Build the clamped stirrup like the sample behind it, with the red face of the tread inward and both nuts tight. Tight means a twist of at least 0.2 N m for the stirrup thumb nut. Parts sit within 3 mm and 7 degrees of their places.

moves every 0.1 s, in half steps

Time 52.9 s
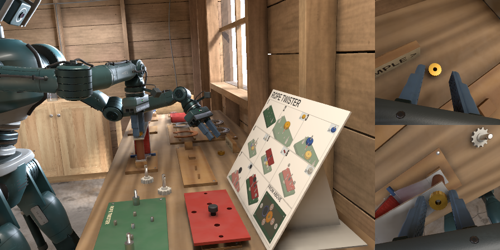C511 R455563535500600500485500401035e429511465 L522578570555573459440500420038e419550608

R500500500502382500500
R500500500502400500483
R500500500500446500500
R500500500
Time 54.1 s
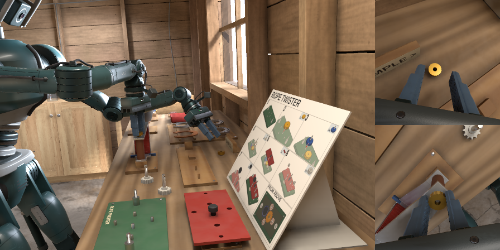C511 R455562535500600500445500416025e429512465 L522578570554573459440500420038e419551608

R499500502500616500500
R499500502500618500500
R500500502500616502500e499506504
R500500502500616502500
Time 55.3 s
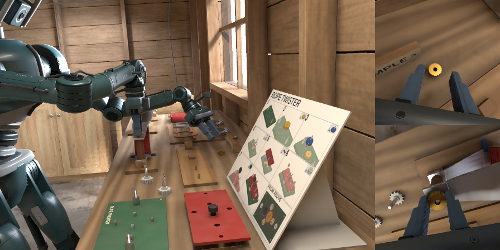C511 R455563535500600500512500599025e428519466 L522578571555573459440501420038e419550608

R500502502500618500500
R500502502500618502500e499510504
R500502502500616502500
R500500502500600500500
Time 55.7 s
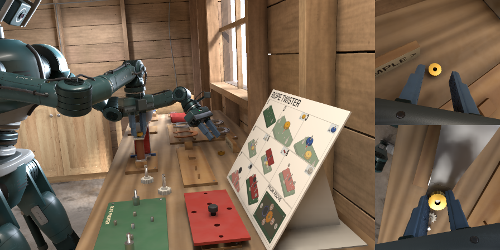C511 R455563535500600500585500552025e428521467 L521578570555573459440500420038e419550608

R500500500500552500500
R500500500500516500500
hold
hold
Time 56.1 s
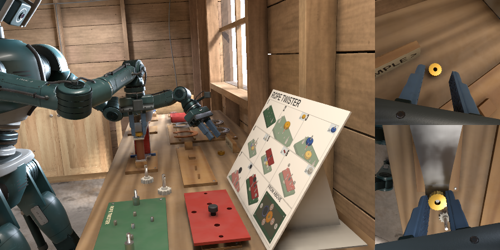C511 R455563535500600500595500531025e427523467 L522578571555573459440500420038e419550608

R500500500500498500510
R500500500500498500509
hold
hold
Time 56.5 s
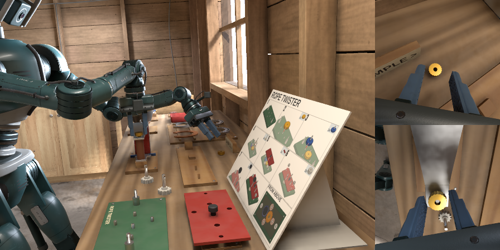C511 R455563535500600500595500531034e427523467 L522578571555573459440500420038e419550608

R500500500500484500500
R500500500500440500500
R500500500500402500500
R502500500500390500500
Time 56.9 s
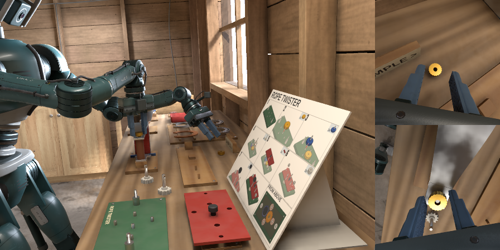C511 R455563535500600500574500567034e428521467 L522578571555573459440500420038e419550608

R500500500500386500500
R500500500500388500500e503482497
R500500500500388500500
R500500500500388500500
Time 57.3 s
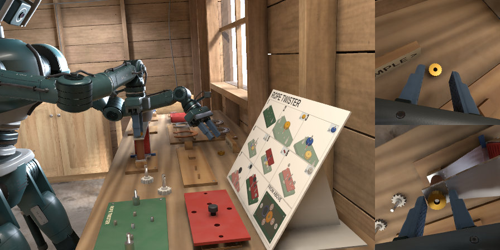C511 R455563535500600500498500600034e428518466 L522578571555573459440500420038e419550608

R500500500500388500500
R500500500500388500500e503482497
R500500500500386500500
R500500500500388500500
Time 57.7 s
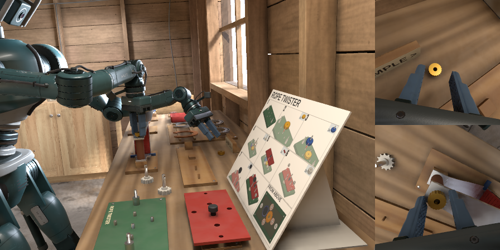C511 R455563535500600500423500563034e429515466 L522578570555573459440500420038e419550608

R500500500500388500500
R502500500500388500500
R500500500500388500500
R500500500500388502500
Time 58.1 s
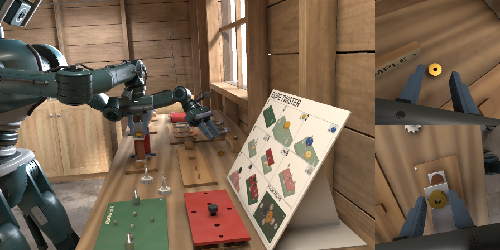C511 R455563535500600500401500483034e429514466 L522578571555573459440500420038e419550608

R500500500500388502500e501486498
R500500500502388500500
R500500500502388500500
R500500500500390500500
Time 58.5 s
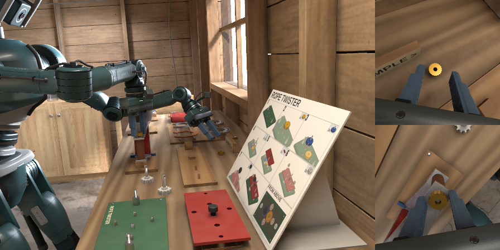C511 R455563535500600500449500414034e429512465 L522578571555573459440500420038e419550608

R500500500500390498500
R500500500500386500500e500492498
R500500500500388500500
R500500500502388500500
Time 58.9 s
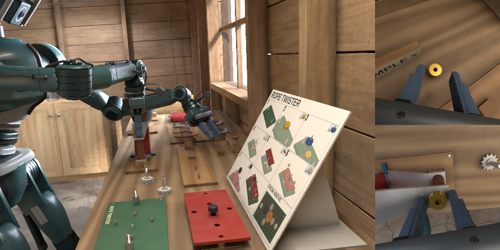C511 R455563535500600500531500405034e429511465 L522578571555573459440501420038e419550608

R500500500500406500483
R502500500500450500500
R500500500500486500500
hold
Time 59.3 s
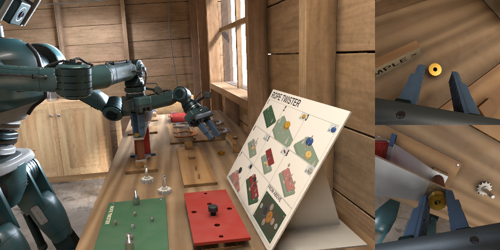C511 R455563535500600500569500427025e429510465 L522578571555573459440500420038e419550608

R500500500500518500500
R500500500500562500492e500498498
R500500500500598500500
R500500502500610500500
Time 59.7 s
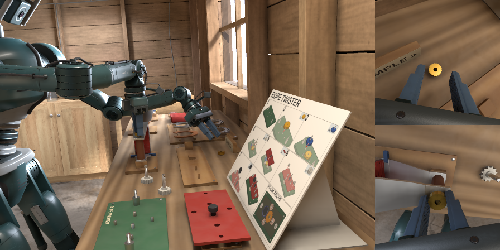C511 R455563535500600500533500406025e429511465 L522578571555573459440500420038e419550608

R500500502500612500500e500504500
R500500502500614500500
R500500502500612500500
R500500502500610500500
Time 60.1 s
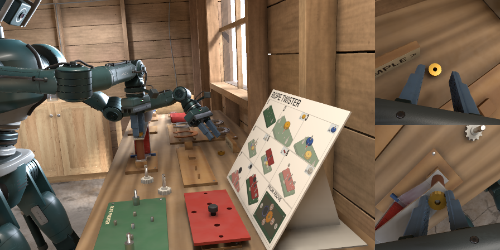C511 R455563535500600500450500414025e429512465 L522578570555573459440500420038e419550608

R500500502500610500500e500500502
R500500502500612500500
R500500502500614500500
R500500502500612500500
